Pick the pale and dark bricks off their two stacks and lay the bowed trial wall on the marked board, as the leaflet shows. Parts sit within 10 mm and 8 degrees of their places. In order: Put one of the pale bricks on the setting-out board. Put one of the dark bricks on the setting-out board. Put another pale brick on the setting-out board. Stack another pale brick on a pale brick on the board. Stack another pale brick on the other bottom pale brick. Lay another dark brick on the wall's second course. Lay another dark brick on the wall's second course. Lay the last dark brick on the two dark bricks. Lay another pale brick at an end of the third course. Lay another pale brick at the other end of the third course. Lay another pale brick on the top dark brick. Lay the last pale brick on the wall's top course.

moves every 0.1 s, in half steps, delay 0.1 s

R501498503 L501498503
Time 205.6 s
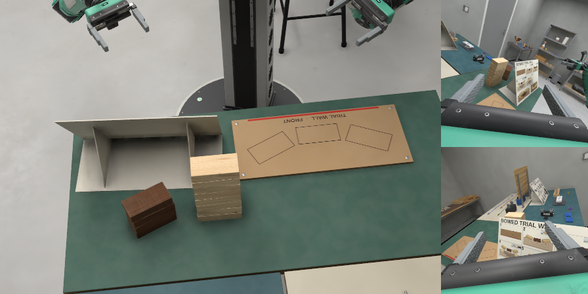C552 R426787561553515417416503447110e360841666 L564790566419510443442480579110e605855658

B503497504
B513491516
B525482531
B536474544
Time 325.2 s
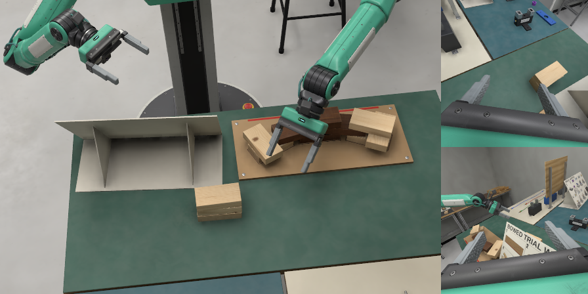C552 R431787536581515443442503419110e331842608 L518832487452567444424500565090e596778596

L440520493500540500500
L438524495500540500500
L436526498498540499500
L440528500498540499500
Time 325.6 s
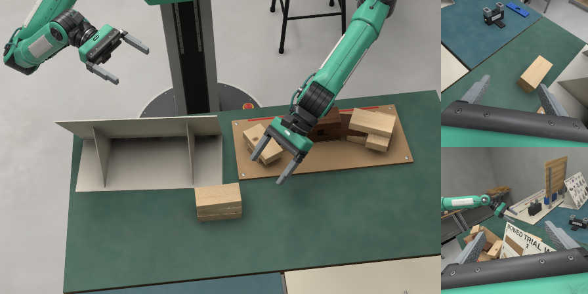C552 R431787536581515443442503419110e331842608 L505837485437567460447500585090e588787588

L443530503500540500500
L443532505500540500500
L446534509500538500500
L449538512500536500500
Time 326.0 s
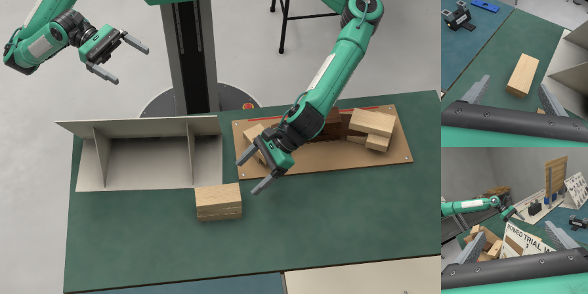C552 R431787536581515443442503419110e331842608 L495844486429567478470500595090e577795580

L453538509498532499500
L463534509498526499500
L477524506500518500500
L489514505500510500500
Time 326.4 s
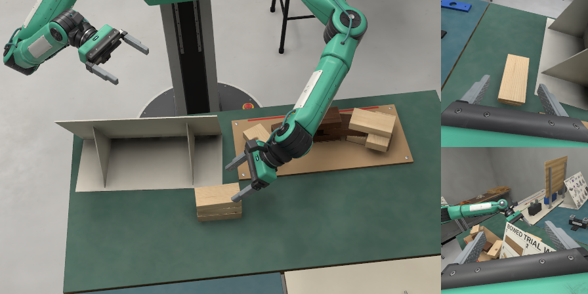C552 R431788536581515443442503419110e331842608 L487851487426567492489500599090e567800575

hold
hold
L501496503
hold
L494504501
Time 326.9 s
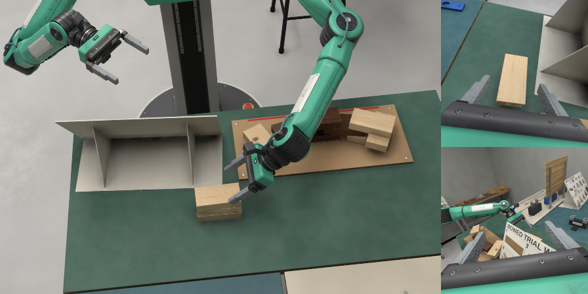C552 R431787536581515443442503419110e331842608 L486852487426567493491500600090e567801575

L486518500500498500500
L476530500
L471536500502498501500
L469536499500498500493
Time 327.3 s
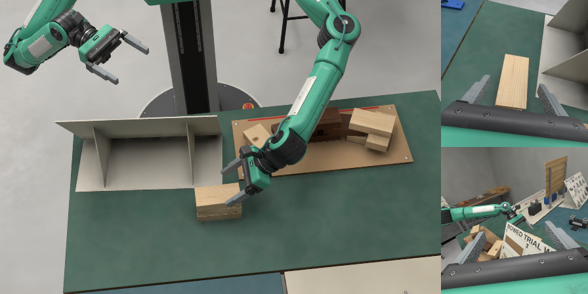C552 R431787536581515443442503419110e331842608 L483856487426567493490500600090e563804574

L471530500
L480520501500500500492
L487512501
L494506501
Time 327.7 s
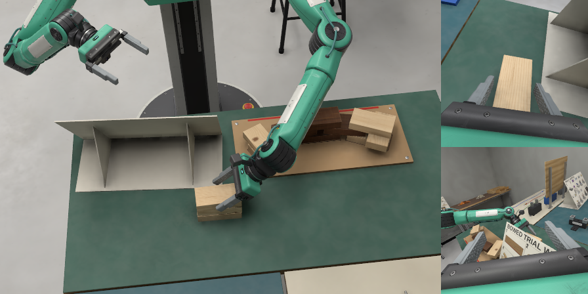C552 R431787536581515443442503419110e331842608 L477862486426567493490499599075e558806573

hold
hold
L501496503500500500473
hold
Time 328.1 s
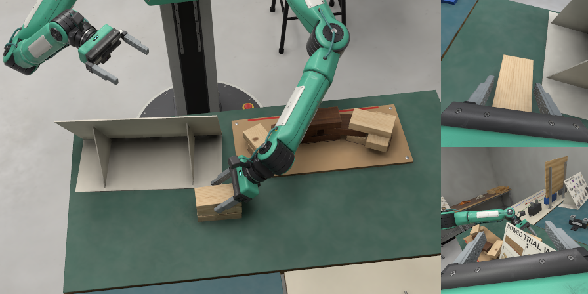C552 R431787536581515443442503419110e331842608 L477863486426567493490499599060e558807573

hold
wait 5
L502496504
hold
L503498502
